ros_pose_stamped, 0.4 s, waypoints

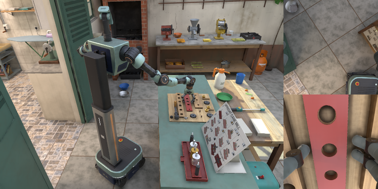R 506 -530 27, 0 0 -100, 57 -82 0, 63, tips 0 -41 145, 12 39 146, -12 39 147. L 542 489 310, 44 0 -90, 0 -100 0, 126, tips 0 75 145, 12 -74 147, -12 -74 147. Base. Camera -957 -1199 1100, 64 55 -53, 63 -77 -4
right_pose: {position: {x: 0.5061, y: -0.5297, z: 0.0266}, orientation: {x: 0.954, y: 0.301, z: -0.003, w: 0.001}}
right_gripper: {position: 0.0627}
right_thumb: {thumb_x: 0.0000, thumb_y: -0.0406, thumb_z: 0.1453}
right_index: {index_x: 0.0115, index_y: 0.0391, index_z: 0.1464}
right_middle: {middle_x: -0.0115, middle_y: 0.0392, middle_z: 0.1465}
left_pose: {position: {x: 0.5422, y: 0.4890, z: 0.3097}, orientation: {x: 0.974, y: 0.000, z: 0.225, w: 0.001}}
left_gripper: {position: 0.1261}
left_thumb: {thumb_x: 0.0000, thumb_y: 0.0751, thumb_z: 0.1455}
left_index: {index_x: 0.0115, index_y: -0.0741, index_z: 0.1465}
left_middle: {middle_x: -0.0115, middle_y: -0.0741, middle_z: 0.1465}
base: {forward: 0.0000, left: 0.0000, turn_left: 0.000}

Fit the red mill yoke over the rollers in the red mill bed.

right_pose: {position: {x: 0.5057, y: -0.5299, z: 0.0265}, orientation: {x: 0.954, y: 0.301, z: 0.003, w: 0.001}}
right_gripper: {position: 0.0536}
right_thumb: {thumb_x: 0.0000, thumb_y: -0.0326, thumb_z: 0.1453}
right_index: {index_x: 0.0115, index_y: 0.0312, index_z: 0.1465}
right_middle: {middle_x: -0.0115, middle_y: 0.0312, middle_z: 0.1465}
left_pose: {position: {x: 0.5423, y: 0.4892, z: 0.3095}, orientation: {x: 0.974, y: 0.000, z: 0.225, w: 0.001}}
base: {forward: -0.0005, left: -0.0004, turn_left: 0.000}
